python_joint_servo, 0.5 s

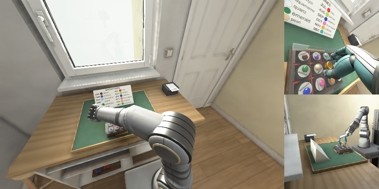R joints -36 6 7 109 -42 69 105, 410 172 76, 2 -1 -100, 70 -71 2, 28, tips 12 19 105, 18 60 106, 3 59 105. Torso joints 385. Base. Camera 22 135 569, 75 -22 -63, -28 -96 0
arm.servo_j([-0.621, 0.102, 0.122, 1.907, -0.735, 1.210, 1.837])
arm.gripper.move(0.028)
arm.move_thumb(0.012, 0.019, 0.105)
arm.move_index(0.018, 0.060, 0.106)
arm.move_middle(0.003, 0.059, 0.105)
torso.move(0.385)
base.move(0.000, 0.000, 0.000)

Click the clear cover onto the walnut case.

arm.servo_j([-0.633, 0.001, 0.141, 1.834, -0.685, 1.357, 1.739])
arm.gripper.move(0.060)
arm.move_thumb(0.012, 0.003, 0.105)
arm.move_index(0.018, 0.076, 0.106)
arm.move_middle(0.003, 0.075, 0.106)
